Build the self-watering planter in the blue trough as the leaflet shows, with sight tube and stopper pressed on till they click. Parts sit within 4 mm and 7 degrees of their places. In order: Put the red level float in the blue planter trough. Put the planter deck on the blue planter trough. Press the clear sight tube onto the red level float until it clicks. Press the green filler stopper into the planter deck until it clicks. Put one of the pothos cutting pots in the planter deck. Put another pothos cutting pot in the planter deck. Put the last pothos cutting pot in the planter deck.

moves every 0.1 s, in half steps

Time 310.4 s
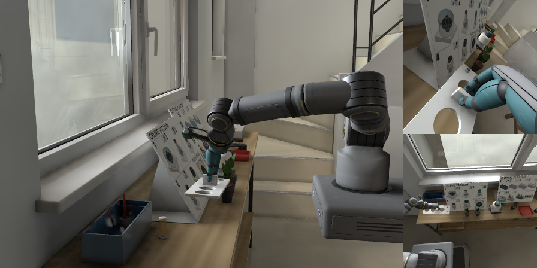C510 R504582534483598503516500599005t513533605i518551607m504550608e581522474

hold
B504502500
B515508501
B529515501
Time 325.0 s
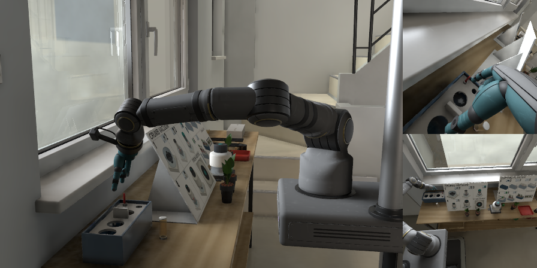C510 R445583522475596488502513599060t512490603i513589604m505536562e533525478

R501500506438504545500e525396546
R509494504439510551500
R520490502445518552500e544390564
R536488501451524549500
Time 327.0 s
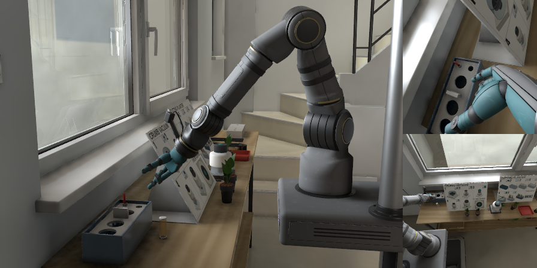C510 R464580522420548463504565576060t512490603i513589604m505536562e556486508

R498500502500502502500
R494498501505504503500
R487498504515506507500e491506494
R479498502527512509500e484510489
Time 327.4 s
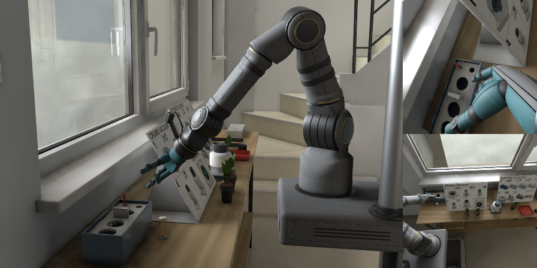C510 R463580522419548467505562578060t512490603i513589604m505536562e556487507

R478500506536518511500e474514489
R489506506545526507500e468518487
R509514504551532500500e462520486
R535522501553538488500e460522488
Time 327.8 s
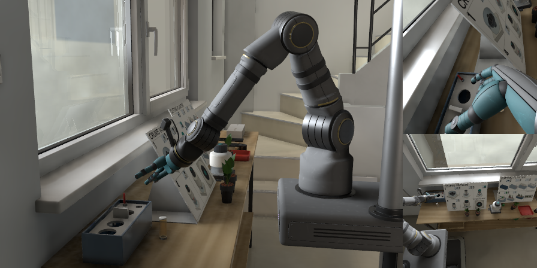C510 R462581524414550492515541590060t512490603i513589604m505536562e551489506

R560526498552540476500e457524491
R579528493546540466500e460524496
R586524487538538461500e464522499
R583518484530532461500e469518500
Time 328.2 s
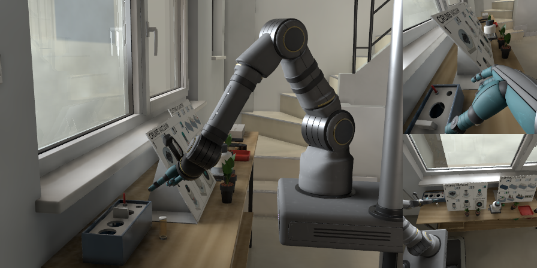C510 R474586523426563524539512591060t512490603i513589604m505536562e545493505

R566512487521522467500e477514502
R542506492513514478500e485510501
hold
hold
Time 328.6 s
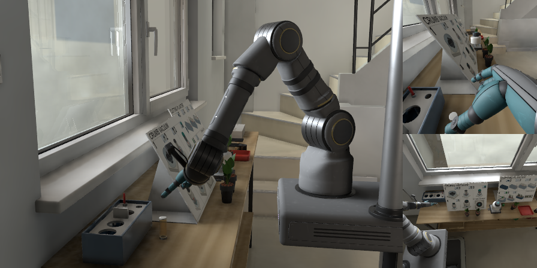C510 R482587522436569534547500588060t512490603i513589604m505536562e542494505

hold
R500500502
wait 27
R500532500t501503501i500497501
R500564500t501512502i500487502
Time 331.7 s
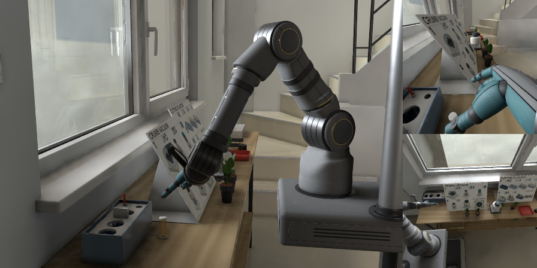C510 R482587522436569535548500588060t512490603i513589604m505536562e541495505

R500586500t501517501i500483501
R500586500500500502500t500514501i500485501
R500562500t500510500i500488500
Ri500494500
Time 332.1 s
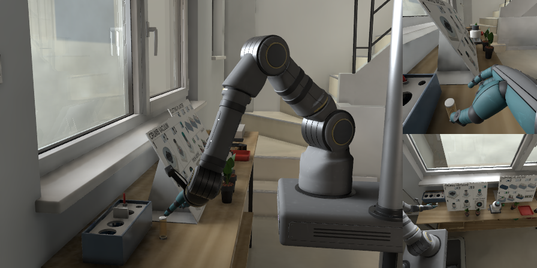C510 R482601522436568535548500588035t513506605i513571605m505536562e533503500

Rt500506500i500495500
Rt500504500i500497500
hold
Rt500503500
Rt500504499i500495499
R497504504t500501500i500499500
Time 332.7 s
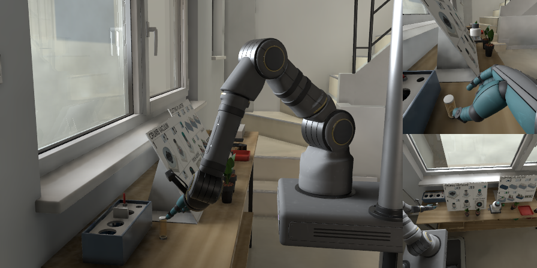C510 R482603522436568535548500588025t513513605i513564605m505536562e533504500

R479522512t500508499i500492499
R461540523t499500500i500502500
R454548527500500498500
R460544527
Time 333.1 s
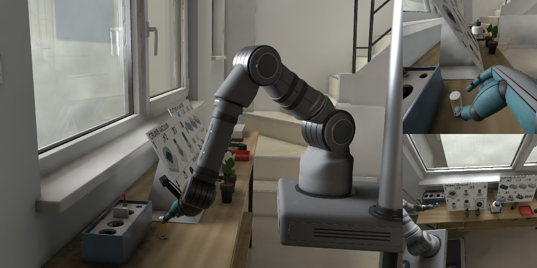C510 R477608524436569535548500588021t513516604i513562605m505536562e529509500

R474528517t500498500
hold
hold
hold
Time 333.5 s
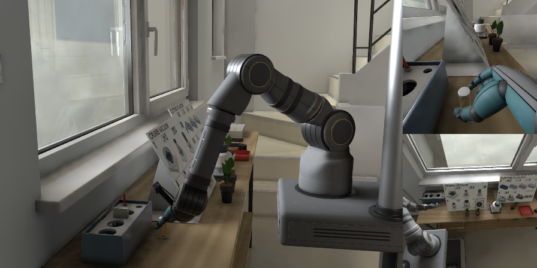C510 R474611526436569535548500588024t513514604i513564605m505536562e526512500

hold
Rt500505500i499496500
hold
Rt500505500
Rt500504500i500496500
Rt500504500i500496500
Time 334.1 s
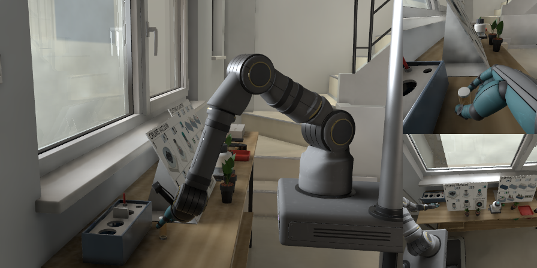C510 R474611526436569535548500588017t513519604i512560605m505536562e526512500

Rt500504500
Rt500504500i500496500
Rt500504500i500496500
Rt500504500i500496500
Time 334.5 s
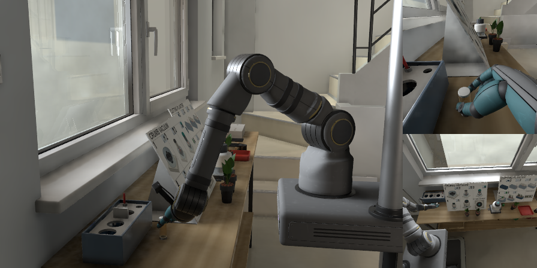C510 R474611526436569535548500588010t513523604i513556605m505536562e526512500

Rt500504500i500496500
Rt500504500i501496500
Rt500502499i501497499
Rt500507498i501493498m500500498
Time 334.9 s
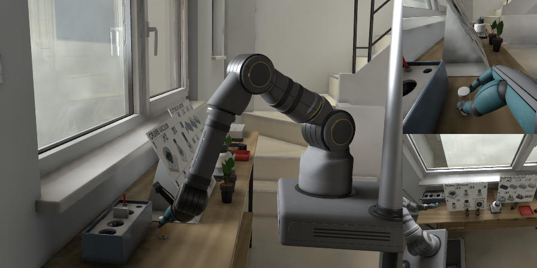C510 R474611526436569535548500588007t513525605i513554605m505536562e526512500

Rt501511496i502489496m500500497
R500482502i501490497
R500452502t501512497i501489497m500500497
R495416505500498500500m500500497
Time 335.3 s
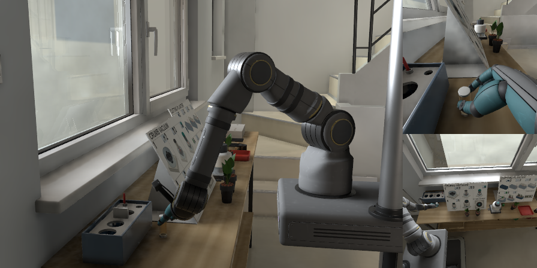C510 R474609526436569535548500588006t513526604i513553605m505536559e527510501

R486386509500494500500t501511497
R471372521500490500500m500500497
R457370532500486500500
R435390548500478500500
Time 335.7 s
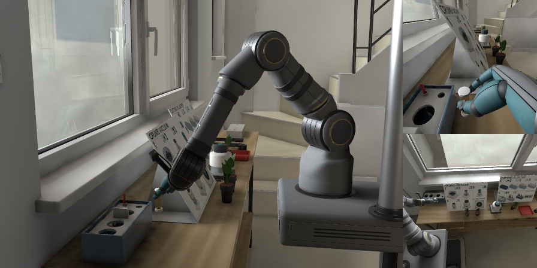C510 R470590529435569531543500590006t513526604i513553605m505537556e536498507

R412422562502470500500m500500498
R396454571502464500500
R394478573502464502500
R408496563500468502500m500501498
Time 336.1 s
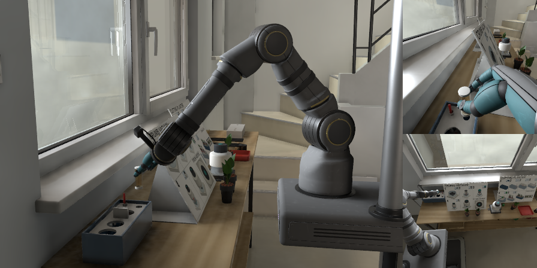C510 R454580538430569520527499596006t513526604i513553605m505537554e538496513

R433512548500476502500
R460518529
R481516514500492500500
hold
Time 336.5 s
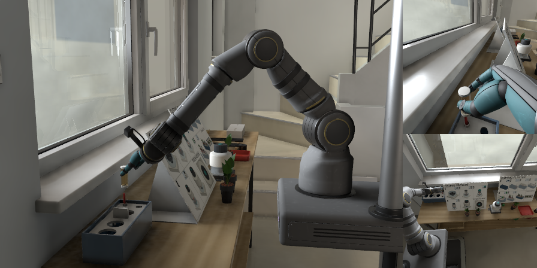C510 R446581544428569512517500599006t513526604i513553605m505538552e534498515

hold
hold
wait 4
R498500500
hold
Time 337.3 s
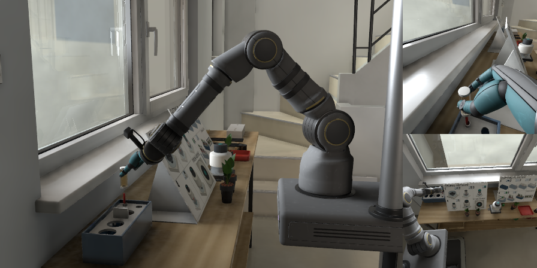C510 R445582544428569512516500599006t513526604i513553605m505538552e534498515

hold
hold
R502510500502500500500
R504522499504500501500
R504534499
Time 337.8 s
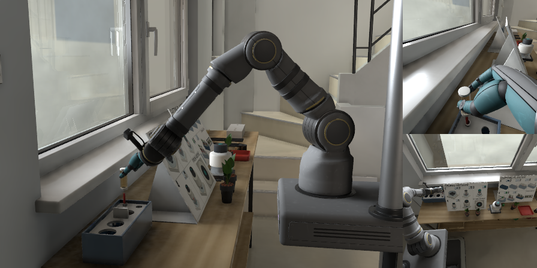C510 R445583544428569512516499599006t513526604i513553605m505538552e533499515

R502538500
R500540502
R500538502
R500526500
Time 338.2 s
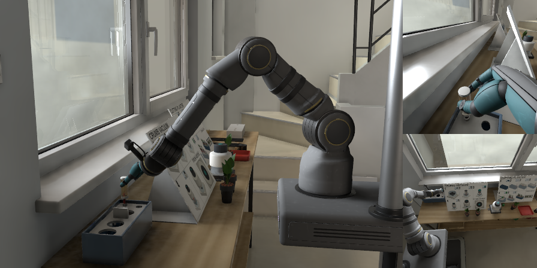C510 R446590544428568513516498599006t513526604i513553605m505538552e530503514

R500514500
hold
R500500502
hold
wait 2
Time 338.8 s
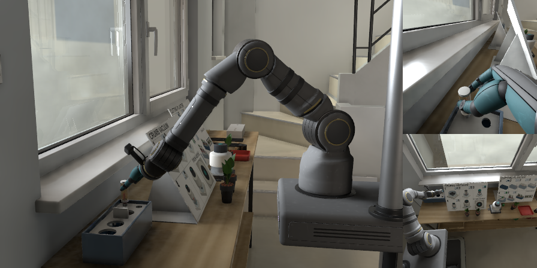C510 R445592544428568513516498599006t513526604i513553605m505538552e529504513

R500502502
R502504502502500500500
R502512502
R502518502
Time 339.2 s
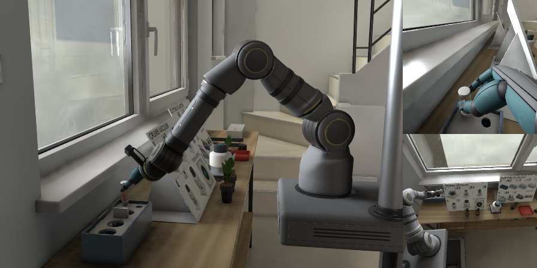C510 R446593544428568514516497599006t513526604i513553605m505538552e528504513

R500518502
hold
hold
hold
hold
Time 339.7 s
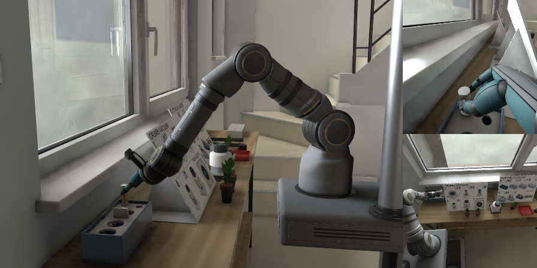C510 R445595544428568514516497599006t513526604i513553605m505538552e527506513

R500504500t503521492i504479492m500500501
R500510500t505533483i507468482
R500514500t506538477i508463476
R502516502i505463475
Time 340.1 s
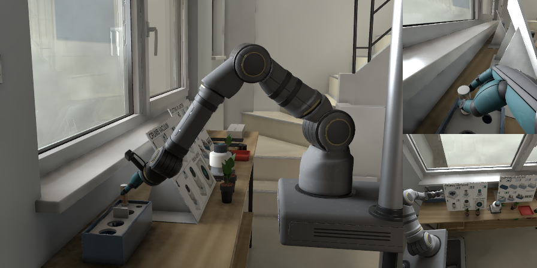C510 R445595544428568514516497599004t514528604i514553605m505538553e527506513

R502520500
R500524500498500498500t504537478i508463476m500500499
hold
hold
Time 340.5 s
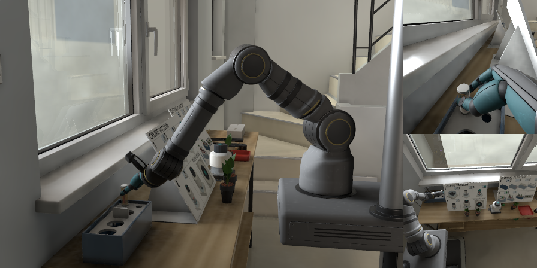C510 R446596544428568514516497599004t517528604i513553605m505538553e526507513

hold
R498508500t501535480i507465479
R498500500t500529485i506470484
R498490500t499525489i504474488
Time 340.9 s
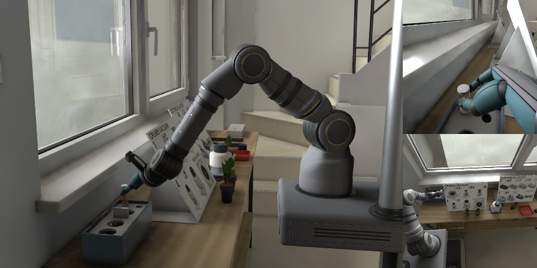C510 R446596544428568514516497599004t517528604i513553605m505538552e526507513

R500484500t499522491i504477490
R500486500t500520492i504479491
Rt501520492i503481492
Rt501519493i503482493
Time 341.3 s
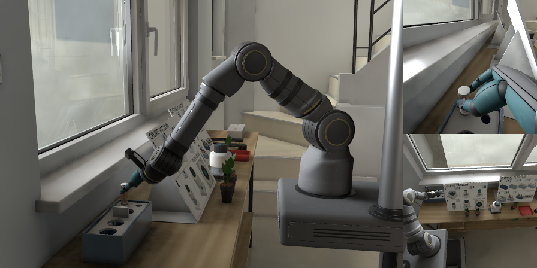C510 R446594544428569514516497599005t515527604i513553605m505538552e527505513

Rt501518494i503483494
Rt501517494
Ri503484494
Rt502517494
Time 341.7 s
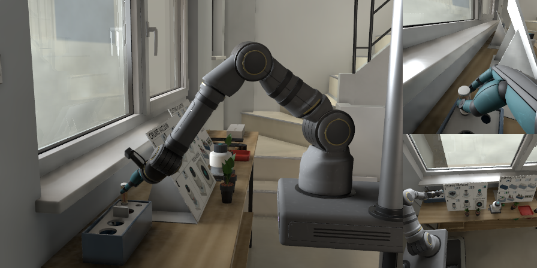C510 R446594544428569514516497599006t515527604i513553605m505538552e528505513

R500502502t502516494
R500506502i502485494
R500508502i502485495
hold
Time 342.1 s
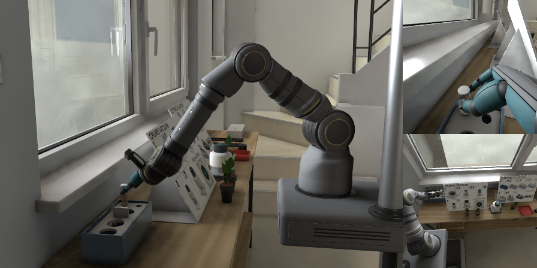C510 R446595544428569514516497599006t515527604i513553605m505538552e527506513

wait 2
Rt501512496i502488496
Rt500504499i500496499
Rt500499500i500501500
Rt500499500i500501500
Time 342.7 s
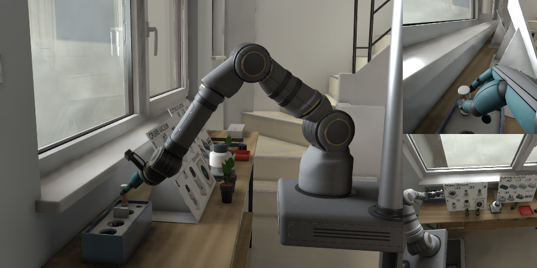C510 R446595544428569514516497599008t515526604i513555605m505538552e527506513

Rt500498500i500502500
Rt500498500i500502500
Rt500494500i500506500m500500502
Rt499488500i500511500m500499505
Ri500509500m500498506
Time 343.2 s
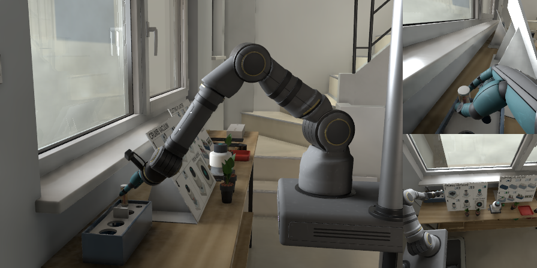C510 R446595544428568514516497599019t514518604i512563605m505537555e527506513

Rt498492500m500499506
Rm500500505
Rt499499500m500501504
R504496501
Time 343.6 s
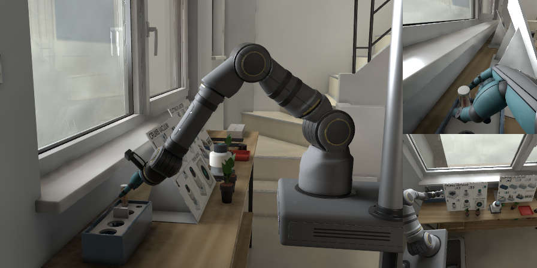C510 R446595544428568514516497599026t513512604i512566605m505536561e527506513

R519478498
R538452493
R556420485500498500500
R568400477500494500500
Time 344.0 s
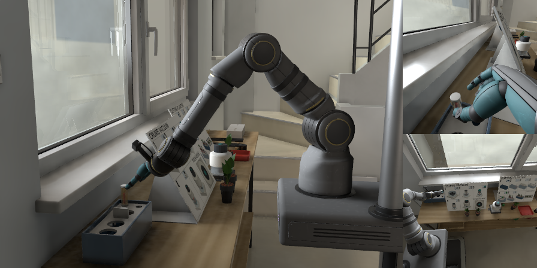C510 R452587543428568513515497599026t513513604i512566605m505537562e532500513

R568390467500488500500
R564392454498480500500
R553412431498468500500
R542438411496456499500
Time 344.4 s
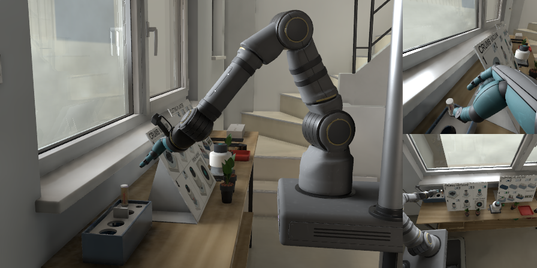C510 R461572536427568506506498600026t513513604i512566605m505537562e550488516

R529466404496452499500
R519484416496456499500
R509496443498468500500
hold
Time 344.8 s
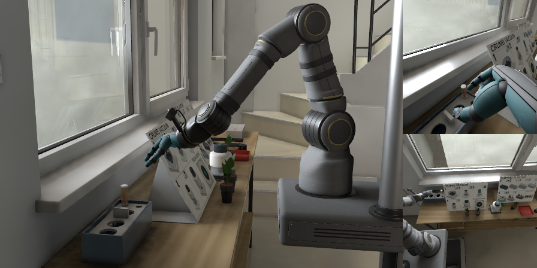C510 R465568520428568486480500598026t513513604i512566605m505537562e560484517

hold
hold
hold
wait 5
B500499500
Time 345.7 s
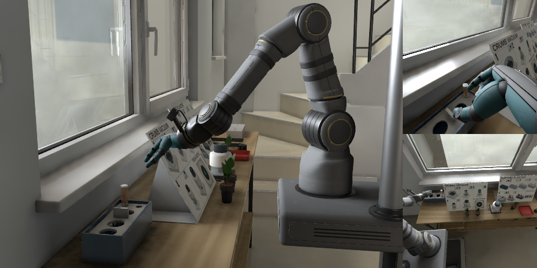C510 R465568519429568484478500598026t513513604i512566605m505537562e561484517

B499495500
B498489500
R499498504 B497483500
B495477500
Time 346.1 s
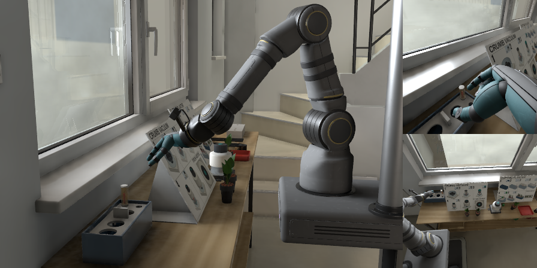C510 R466568523429568484478500598026t513513604i512566605m505537562e562484521

B494471500
B493466499
B493460499
B492455500
